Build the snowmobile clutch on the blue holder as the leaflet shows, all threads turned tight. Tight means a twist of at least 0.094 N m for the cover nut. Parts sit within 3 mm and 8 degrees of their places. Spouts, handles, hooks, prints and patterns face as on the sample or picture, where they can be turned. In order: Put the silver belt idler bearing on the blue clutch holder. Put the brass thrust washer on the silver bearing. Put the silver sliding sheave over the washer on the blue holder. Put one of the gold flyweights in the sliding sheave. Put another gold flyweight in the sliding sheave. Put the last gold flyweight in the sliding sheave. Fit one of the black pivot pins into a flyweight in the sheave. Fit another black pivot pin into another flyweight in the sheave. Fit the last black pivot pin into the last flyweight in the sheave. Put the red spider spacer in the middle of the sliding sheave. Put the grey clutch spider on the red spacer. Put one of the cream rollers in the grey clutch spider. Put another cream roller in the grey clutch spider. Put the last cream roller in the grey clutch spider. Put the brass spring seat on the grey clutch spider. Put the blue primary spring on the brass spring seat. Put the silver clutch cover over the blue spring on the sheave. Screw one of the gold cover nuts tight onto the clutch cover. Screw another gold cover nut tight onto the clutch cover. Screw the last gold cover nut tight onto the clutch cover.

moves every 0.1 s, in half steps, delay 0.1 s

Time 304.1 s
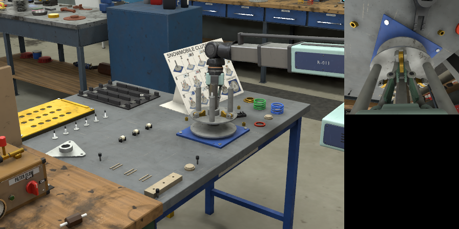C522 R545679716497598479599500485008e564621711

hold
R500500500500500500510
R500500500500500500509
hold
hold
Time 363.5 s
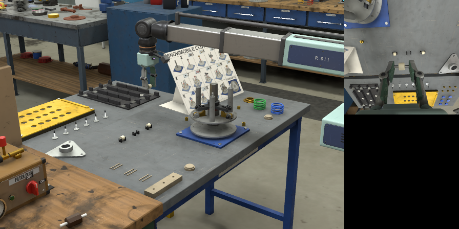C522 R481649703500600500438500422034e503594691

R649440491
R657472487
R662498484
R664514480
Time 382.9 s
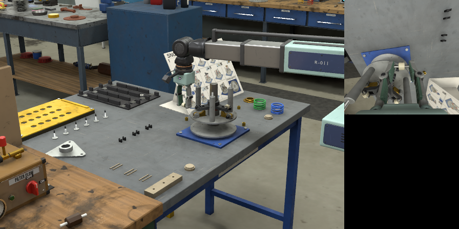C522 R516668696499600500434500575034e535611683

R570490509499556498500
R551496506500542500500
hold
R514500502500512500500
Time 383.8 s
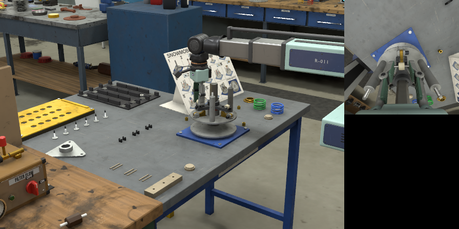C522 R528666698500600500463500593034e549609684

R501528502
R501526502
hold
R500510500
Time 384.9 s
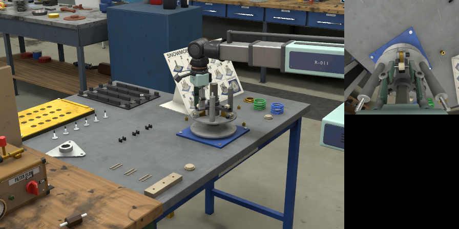C522 R528671698500600500463500593034e549613684

hold
hold
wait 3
R500498500
R500480500
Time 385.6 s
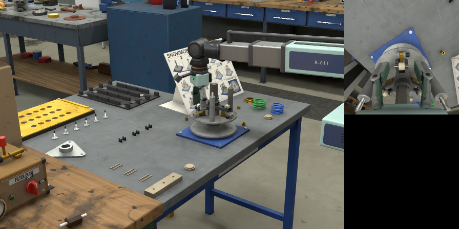C522 R528671698500600500463500593059e549613684

R500456500
R500418500
R501390502
R505374506
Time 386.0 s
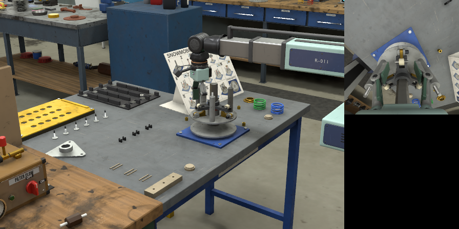C522 R528663698500600500463500593060e549608684

R511378514
R519404528
R531434547
R548468574
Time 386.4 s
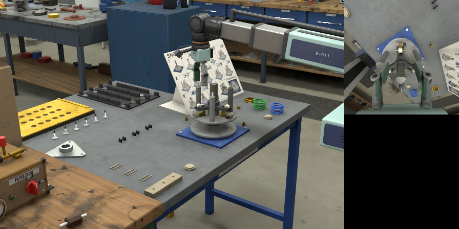C522 R530645700500600500463500593059e550592685

R566492601
R581514622
R590530635
R593544640
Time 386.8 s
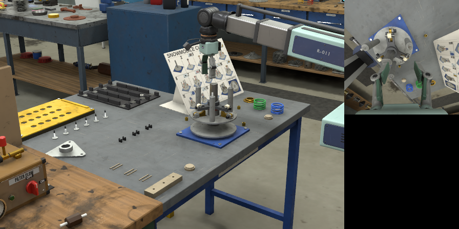C522 R540644715499600499463500593059e557589697

R595554642
R593560640
R594566637
R592568636
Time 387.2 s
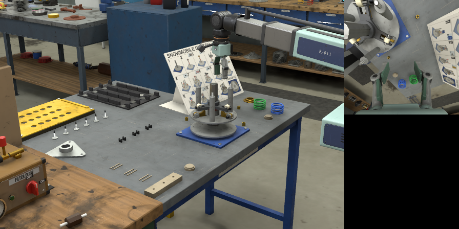C522 R554652737499600499463501593059e569596716

R592572636
R590574635
R588578634
R588580634502502499500
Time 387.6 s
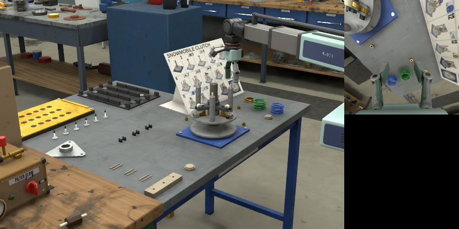C522 R569663759499600499463501593059e581605736

R590582633
R589582631
R588582629
R581578622
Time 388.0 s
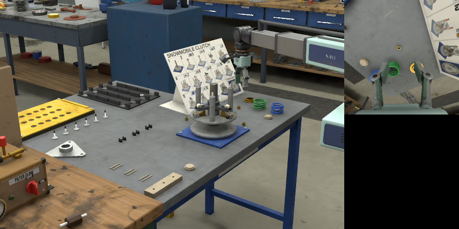C522 R582676779500600499463500593059e592616755

R574572612
R559558589
R543542565
R527524538
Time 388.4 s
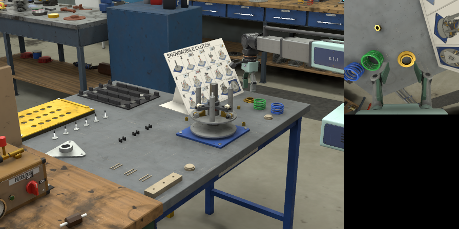C522 R594687796500600499463500593059e602627772

hold
R505504506
hold
hold
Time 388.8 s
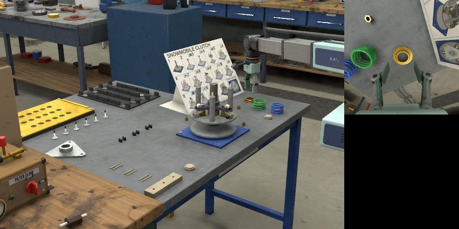C522 R596689800500600500463500593059e604629777

hold
R498518501
R497536502
R496552505
R496558505
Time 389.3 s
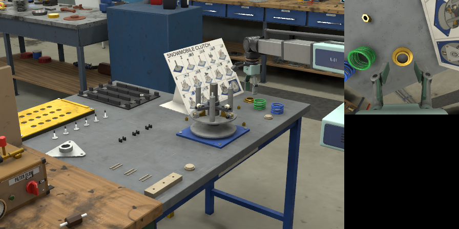C522 R596692800500600500464500593059e604631777

R497548502
R498538501
R500524500
hold
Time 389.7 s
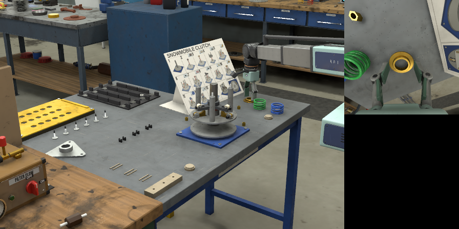C522 R595700800500600500464500593060e604638777

hold
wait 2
R500500500500500500471
hold
hold
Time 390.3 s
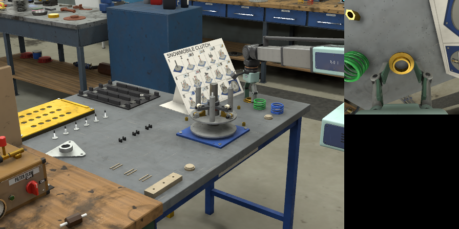C522 R595701801500600500464500593060e604639777

hold
R500500500
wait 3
R499480498
R495458491
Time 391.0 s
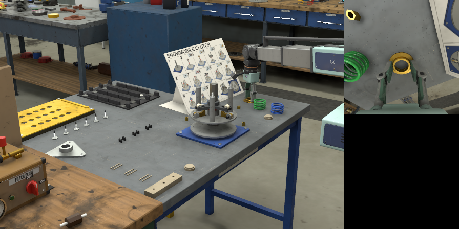C522 R595701800500600500464500593042e604639777

R484432469
R469418443
R451410411
R439408388
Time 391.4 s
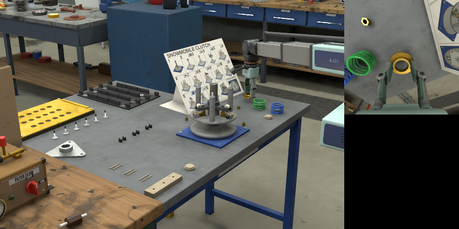C522 R594693797500600500464500593042e602632774

R432410373
R427410367
R428412364
R428412364
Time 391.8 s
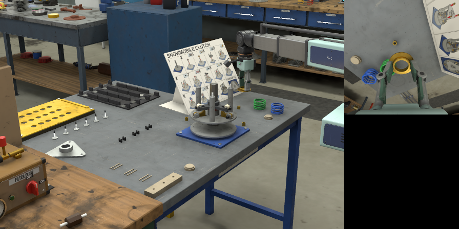C522 R584678779500600500464500593042e594620756

R426416362
R426416362
R425420361
R424422359
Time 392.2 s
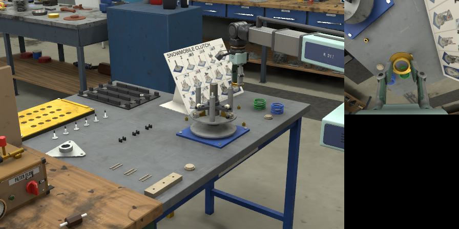C522 R572665758500600500464500593042e585608736

R423426358
R423430358
R421434356
R423442355
